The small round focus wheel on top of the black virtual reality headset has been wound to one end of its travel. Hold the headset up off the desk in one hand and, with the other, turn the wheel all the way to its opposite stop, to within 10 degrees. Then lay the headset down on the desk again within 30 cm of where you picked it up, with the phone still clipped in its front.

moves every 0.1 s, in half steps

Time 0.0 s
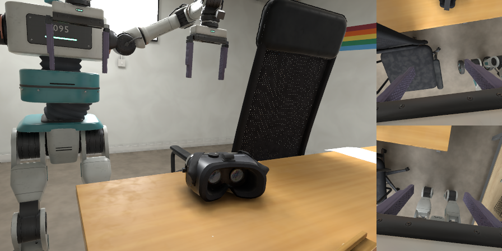C511 R425502438500600500411500454128e357449409 L520501485500600500411500454128e497433556

hold
hold
L500504504
L502512508496498498500
L502518510494498498500e509538530
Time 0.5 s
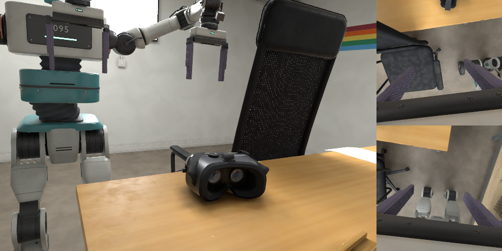C511 R425502438500600500411500454128e357449409 L520503486501600498412500453128e497435558

L500524510492498498500e513554532
L496530502490498496500e513564534
L490534490486502497500e513574530
L481534475484504495500e515582521
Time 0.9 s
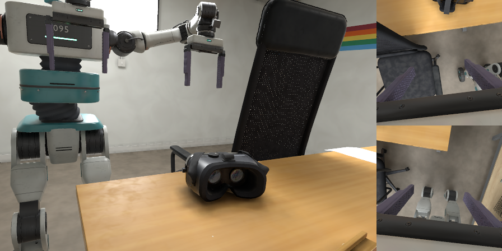C511 R425502438500600500411500454128e357449409 L519510485503599488411498454128e500449565

L472530457482506493500e518592505
L464522441478510493500e520592489
L457510427476512491500e517594477
L451496416474514489500e519586459
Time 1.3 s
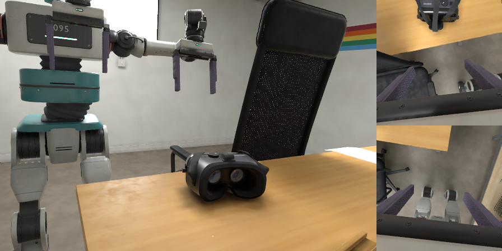C511 R425502438500600500411500454128e357449409 L510513471509595471408496461128e504470563

L447484412472514487500e514572451
L445470414472514487500e512556446
L445466424474514489500e508542446
L452466438478512491500e506530454
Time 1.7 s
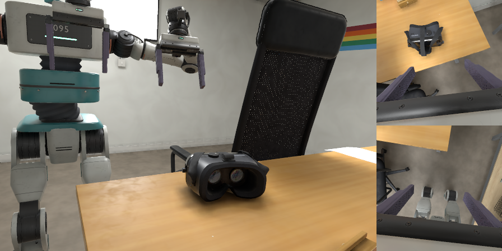C511 R425502438500600500411500454128e357449409 L498507453514586451404499472128e507483551

L462470453482510493500
L475478469488506496500
L488490486494504498500
hold
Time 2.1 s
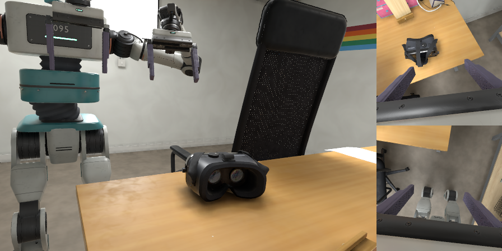C511 R425502438500600500411500454128e357449409 L494503447514582445403500476128e507487545

L500500500
hold
hold
L516522497
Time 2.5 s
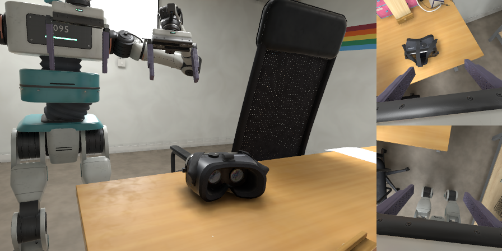C511 R425502438500600500411500454128e357449409 L494504447514582444403500476128e507487545

L532546493
L546566488
L554578486
L556584486
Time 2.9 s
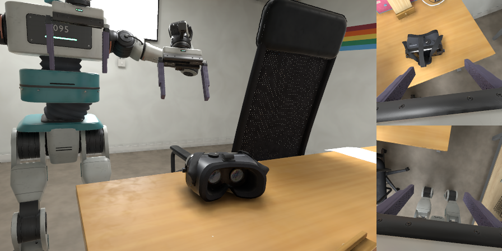C511 R425502438500600500411500454128e357449409 L505519445514582445403500476128e506487552

L556584486
L558584486500498500500
L558586486
L556586486
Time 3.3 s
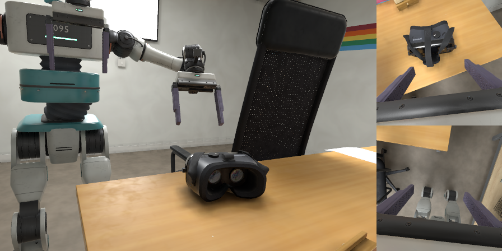C511 R425502438500600500411500454128e357449409 L517538442514582445403500475128e504491553

L554582486
L546566488
L532546491
L516522495
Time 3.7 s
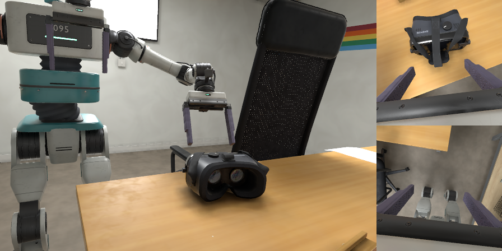C511 R425502438500600500411500454128e357449409 L526551439514582445403500475128e503498551

L504506498
hold
hold
L503524484500500500463
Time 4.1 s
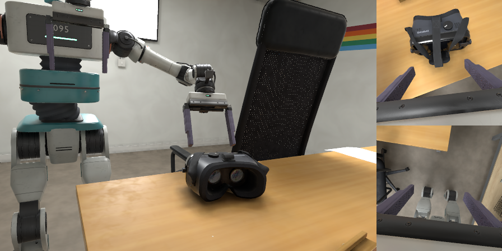C511 R425502438500600500411500454128e357449409 L526552439514582445403500475128e502499550

L507550466
L510570454
L512574450
L510560458
